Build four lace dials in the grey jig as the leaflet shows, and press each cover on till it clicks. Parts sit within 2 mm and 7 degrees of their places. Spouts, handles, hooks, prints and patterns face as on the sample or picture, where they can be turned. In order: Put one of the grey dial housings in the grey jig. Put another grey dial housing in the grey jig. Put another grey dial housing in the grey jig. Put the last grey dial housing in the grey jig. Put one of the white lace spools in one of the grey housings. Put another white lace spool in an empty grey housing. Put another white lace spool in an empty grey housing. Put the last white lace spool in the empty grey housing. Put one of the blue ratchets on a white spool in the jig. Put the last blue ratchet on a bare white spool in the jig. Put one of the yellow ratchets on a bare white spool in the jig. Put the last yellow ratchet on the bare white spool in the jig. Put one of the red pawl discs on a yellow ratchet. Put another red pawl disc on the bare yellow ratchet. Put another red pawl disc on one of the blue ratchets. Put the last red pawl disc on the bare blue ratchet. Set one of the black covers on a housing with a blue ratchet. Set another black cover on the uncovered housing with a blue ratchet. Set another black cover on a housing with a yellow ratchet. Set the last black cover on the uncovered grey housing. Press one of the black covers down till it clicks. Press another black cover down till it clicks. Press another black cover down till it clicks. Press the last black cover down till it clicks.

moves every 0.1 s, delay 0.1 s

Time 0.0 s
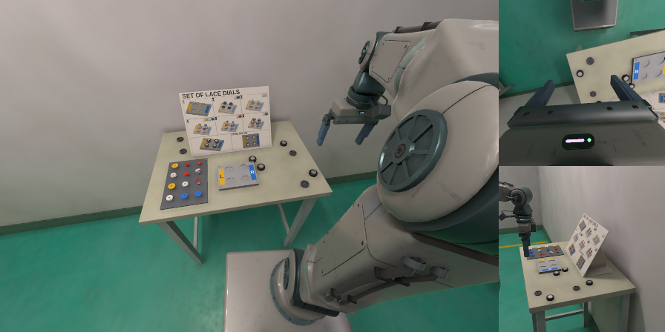C548 R568579352500600500400500496110e538516271

hold
B500500503
B499500509
B498500520
B496500531
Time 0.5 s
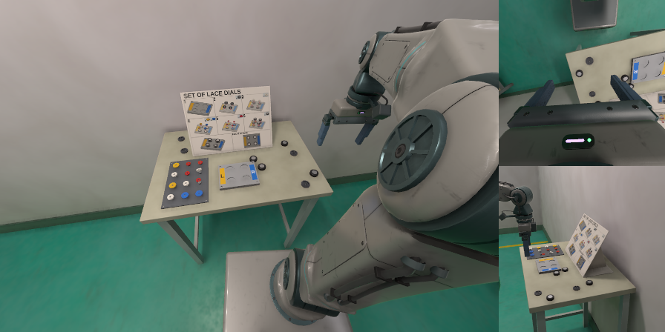C548 R568579352500600500400500496110e538516271

R499500500 B495500540
B495500548
B494500556
B493500563
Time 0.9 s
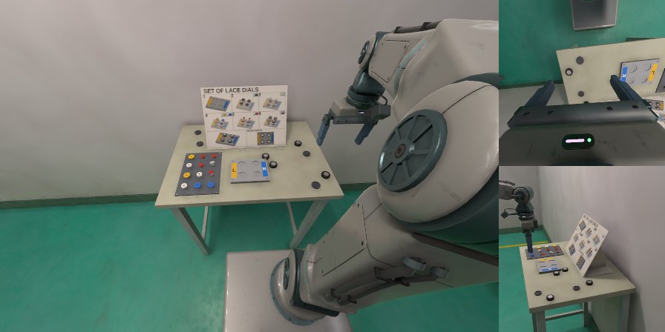C548 R568579352500600500400500496110e538516270

B492499569
B492499575
B491499580
R499500500 B491499583
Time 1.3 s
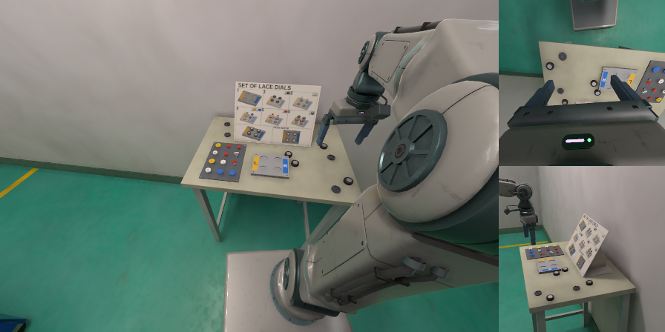C548 R568579352500600500400500496110e538516271

B491499585
B491499585
B490499585
B490499584
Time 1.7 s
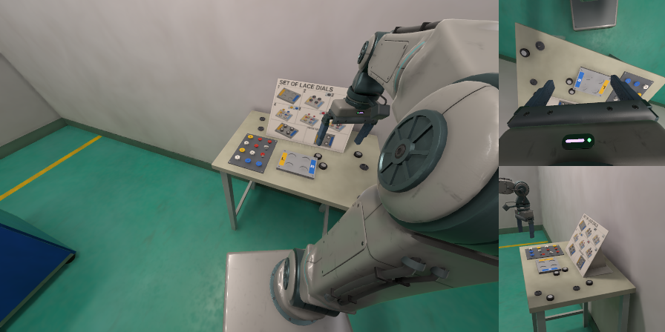C548 R568579352500600500400500496110e538516271

B491499581
B492499577
B492499571
B493499566
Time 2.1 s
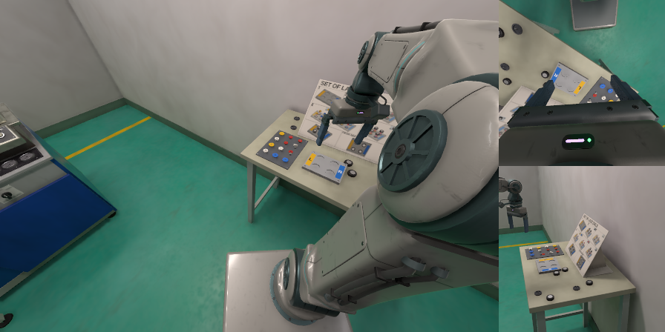C548 R568579352500600500400500496110e538516271

B493499558
R501500500 B494499551
B495499542
B497500533
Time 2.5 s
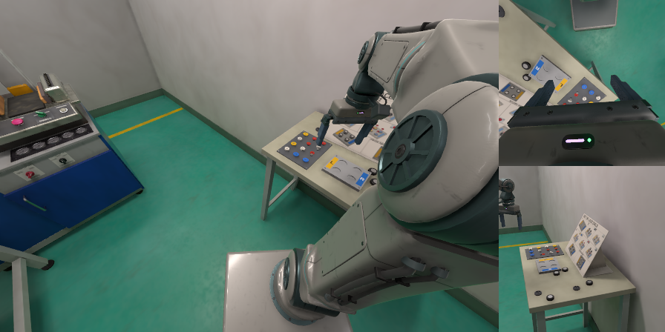C548 R568579352500600500400500496110e538516271

B498500524
B499500515
R501500500 B500500505
B503500492
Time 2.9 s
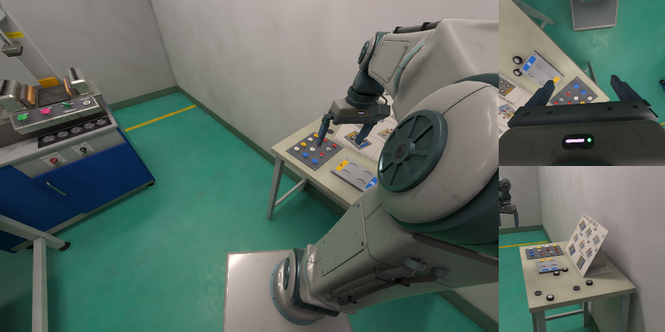C548 R568579352500600500400500496110e538516271

B507499478
R501500500 B512499464
B517499453
B521499444
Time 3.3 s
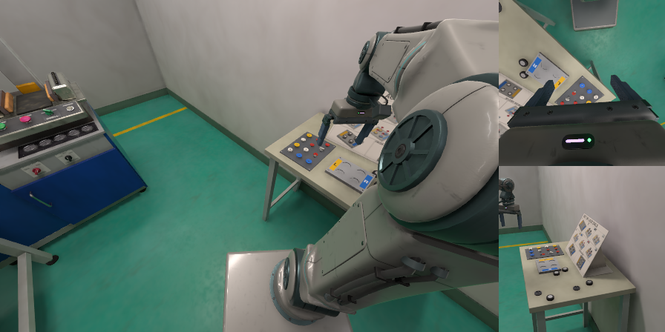C548 R568579352500600500400500496110e538516271

B524498436
R501500500 B526498429
B528498425
B529498423
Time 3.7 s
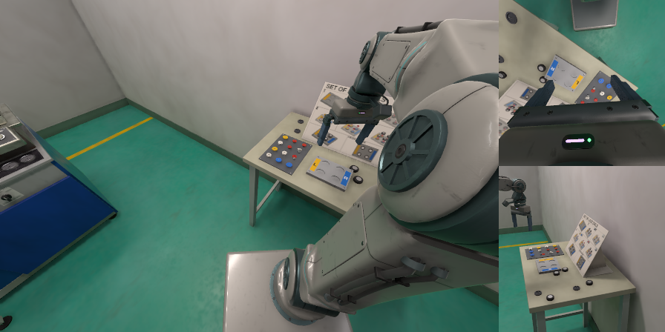C548 R569579352500600500400500496110e538516271

B529498422
B528498423
B526498428
B523498435
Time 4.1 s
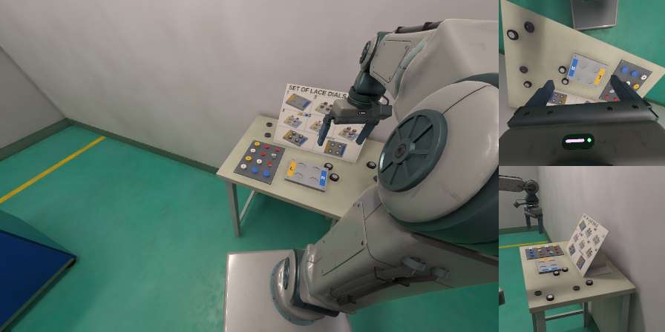C548 R569579352500600500400500496110e538516270

R500500500 B520498445
B516499455
B512499467
B508499479
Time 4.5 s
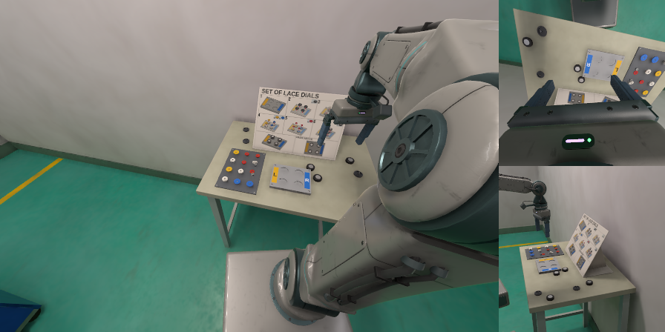C548 R569579352500600500400500496110e538516270

R499500500
hold
hold
hold
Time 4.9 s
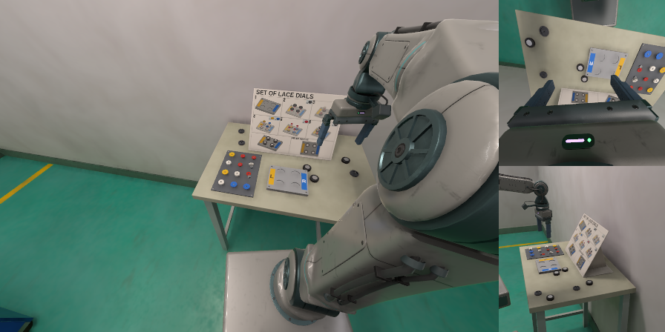C548 R568579352500600500400500496110e538516271

R500500500
hold
hold
hold
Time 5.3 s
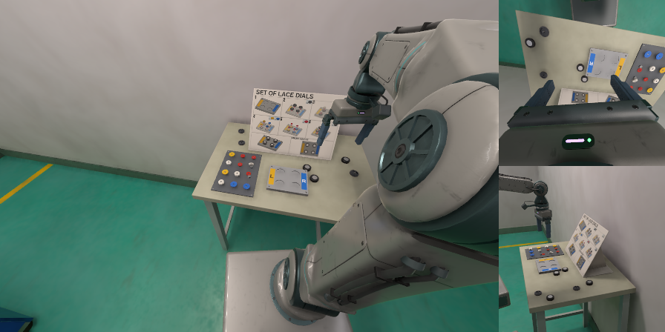C548 R568579352500600500400500496110e538516271

R504506497500501500460 B500500500
R509512493500502500460
R516521489500503500460
R522528485500504500480
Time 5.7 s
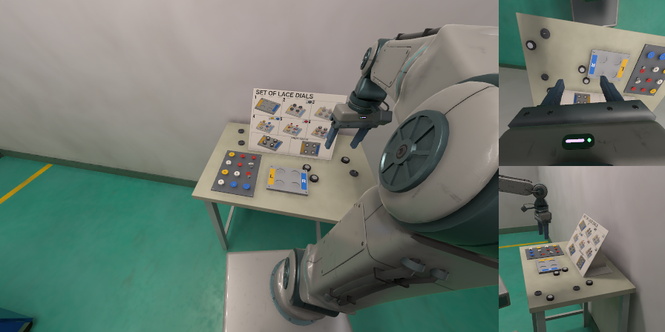C548 R572584349500600500400500499059e538516270

R527536481500505500500
R530540479500505500500
R530541478500505500500
R531541478500506499500
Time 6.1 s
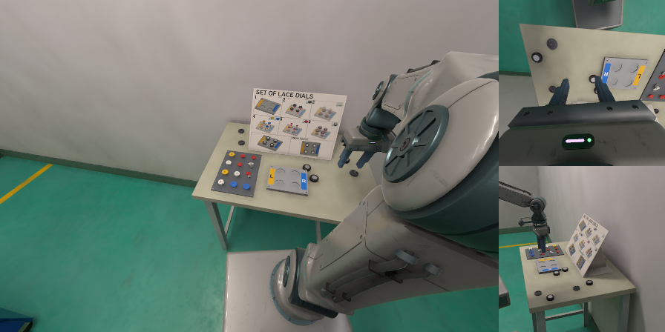C548 R583600341499600500400499506050e539516271

R531542477500506499500
R531542477500506500500
R531542478500506500500
R530541479500505499500
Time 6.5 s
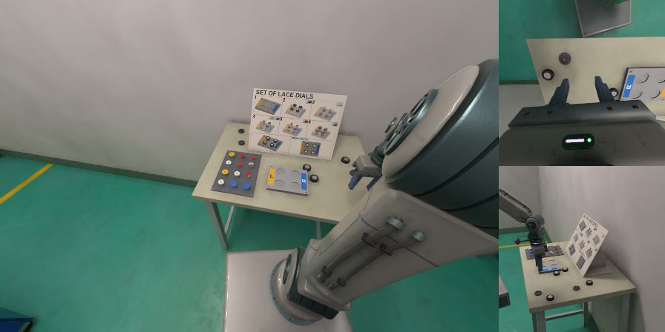C548 R596618332499600500401499515050e543516278

R524537482500504499500
R518530486500504499500
R511521492
R505514497
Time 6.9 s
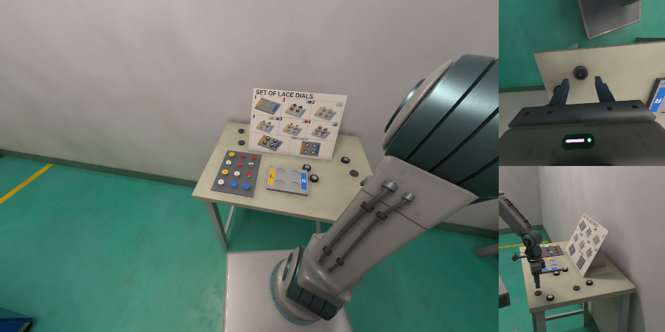C548 R604631326500600500402500520050e548518286

R501508500
R500504500
hold
hold
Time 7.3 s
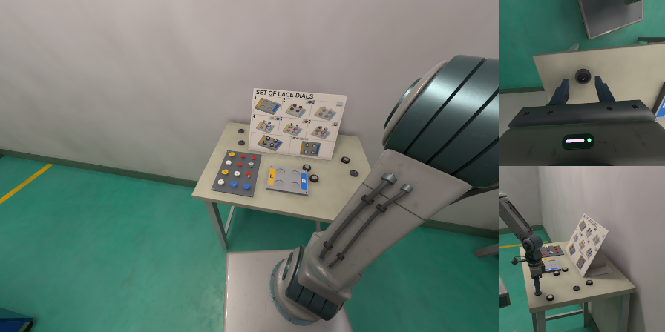C548 R605633326500600500402500520050e550518288

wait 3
R499503502
R499507503
R499512503
R499514501
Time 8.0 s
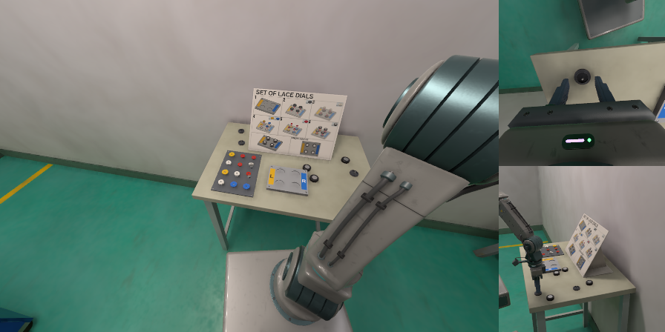C548 R604636327500600500402500520050e551519290

R500513500
R500510500
R500506500
R500503500
